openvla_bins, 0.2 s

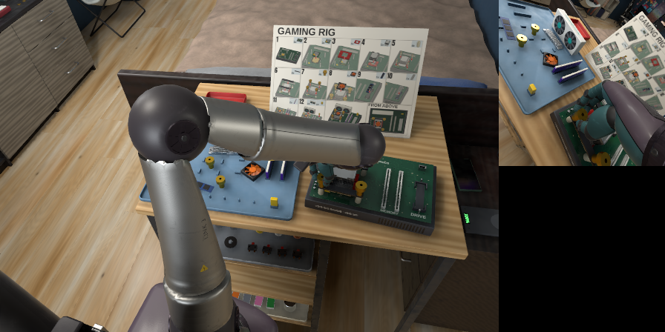R 169 29 865, 8 67 73, -27 -70 67, 12, tips 8 32 123, 24 57 125, 3 63 125, -10 43 55, -22 42 51. Base. Camera 774, -8 -68 -73

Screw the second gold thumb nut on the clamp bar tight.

128 128 128 128 128 128 0 128 128 129 128 129 129 128 128 128 128 128 128 128 128 128 128 128 128
